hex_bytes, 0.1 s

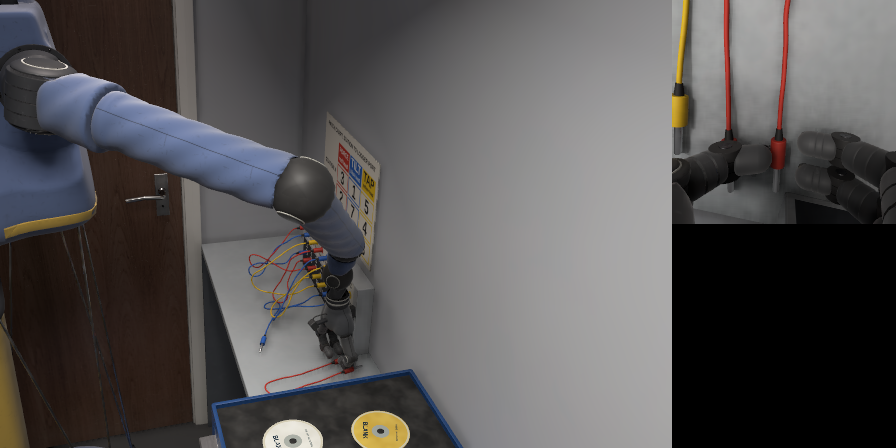R 69 1134 1452, 6 100 2, -49 1 87, 20, tips 0 -22 159, 15 20 160, -15 21 160. Base. Camera 1144, 3 45 89, 100 -6 0

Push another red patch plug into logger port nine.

8018138077FF8007AADE3800800800800800800800800800800800800
